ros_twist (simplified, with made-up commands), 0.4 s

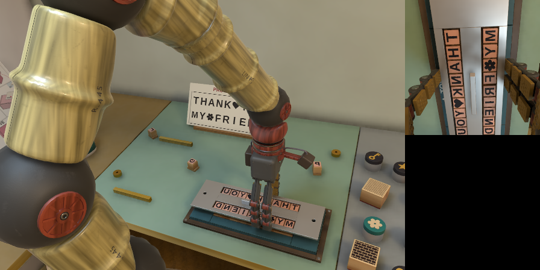R 331 -228 48, 0 0 -100, -94 33 0, 97. Base. Camera -248 -199 675, 81 14 -57, 10 -99 -11

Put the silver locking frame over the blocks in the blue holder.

twist: {linear: {x: 0.000, y: -0.002, z: -0.008}, angular: {x: 0.00, y: 0.00, z: 0.00}}
gripper: {position: 0.089}
cmd_vel: {linear: {x: 0.000, y: 0.000}, angular: {z: 0.000}}
